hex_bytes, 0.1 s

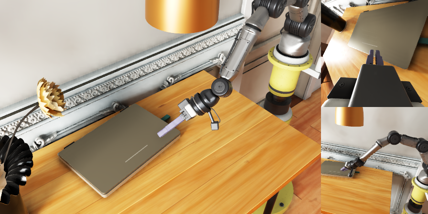R 5 786 796, -76 63 -16, 31 57 76, 6. Camera 1628, 0 65 76, 100 0 0

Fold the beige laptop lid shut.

8128437068007F5803746
